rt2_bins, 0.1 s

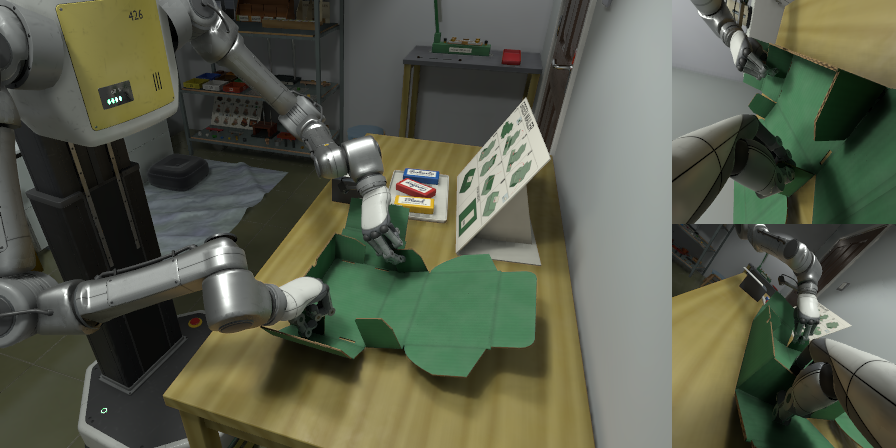R 572 -93 791, 22 27 -94, 21 93 31, 0, tips 19 43 122, 19 59 123, 7 48 68, -11 47 60. L 645 142 817, 59 13 -80, -14 99 6, 0, tips 18 -46 132, 26 -58 136, 6 -59 136, -12 -47 60. Base. Camera 875 -633 1403, -37 76 -54, 90 44 0

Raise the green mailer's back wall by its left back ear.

0 128 128 128 128 128 128 255 128 128 128 128 128 128 128 128 128 128 128 128 125 128 127 126 126 127 255 128 128 128 128 128 128 128 128 128 128 128 128 128 128 128
